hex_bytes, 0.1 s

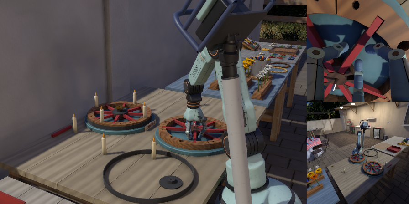R 200 700 1454, 5 100 -2, -100 5 8, 34, tips 0 -28 147, 19 13 145, -19 13 145. Base. Camera 753, 0 34 94, 100 -1 0

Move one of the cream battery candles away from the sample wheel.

7878837737DC7CF802B928008008008008008008047FA80C800800800
